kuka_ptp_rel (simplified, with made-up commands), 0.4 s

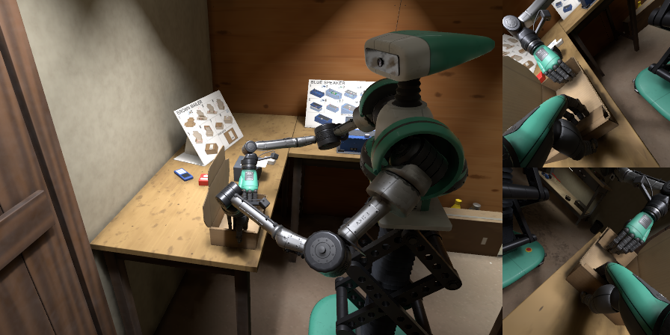R joints 46 31 -46 74 84 -80 -76, 491 -125 818, -1 -1 -100, -17 99 0, 3, tips 16 48 122, 21 68 125, 4 66 123, -12 64 121, -27 65 109. L joints 45 31 -45 86 72 -79 -54, 486 103 844, 1 12 -99, -3 99 12, 47, tips 15 -21 125, 21 -82 126, 4 -83 126, -13 -76 122, -27 -70 109. Torso joints 291. Base. Camera 262 979 1572, 18 -87 -46, -98 -20 -1

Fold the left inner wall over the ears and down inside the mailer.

R: GRIP(0.0)
R: SET_middle({middle_x 0.4, middle_y -1.3, middle_z 0.6})
R: SET_little({little_x -0.1, little_y 1.6, little_z 0.0})
L: PTP_REL {A1 -0.91, A2 -0.04, A3 -0.34, A4 -0.87, A5 -0.66, A6 1.28, A7 -1.15}
L: GRIP(40.9)
L: SET_thumb({thumb_x 0.2, thumb_y -4.4, thumb_z 0.0})
L: SET_little({little_x -0.1, little_y 6.2, little_z 0.0})
